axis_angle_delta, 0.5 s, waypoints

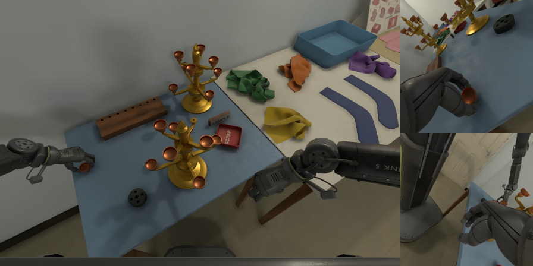R 293 -180 130, 0 0 -100, -26 97 0, 20, tips 13 23 105, 20 56 105, 5 56 106, -8 34 55, -18 33 50. L 432 434 24, 0 0 -100, -52 85 0, 33, tips 13 -15 105, 20 -60 105, 5 -60 105, -8 -34 54, -18 -33 49. Base. Head 0 54. Camera 126 1 676, 58 0 -81, 0 -100 0

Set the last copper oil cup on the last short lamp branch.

right position: 0.0 0.0 0.0; gripper: 2.1; thumb: 0.0 0.0 0.0; index: 0.0 0.0 0.0; middle: 0.0 0.0 0.0; ring: 0.0 0.0 0.0; little: 0.0 0.0 0.0
left position: 0.2 -0.5 3.0; gripper: 1.7; thumb: 0.0 -1.3 -0.2; index: -0.1 0.6 -0.1; middle: 0.0 0.7 -0.2; ring: 0.0 0.0 -0.3; little: 0.1 0.0 -0.3
base: 0.0 0.0 0.0
head: 0.1 0.0
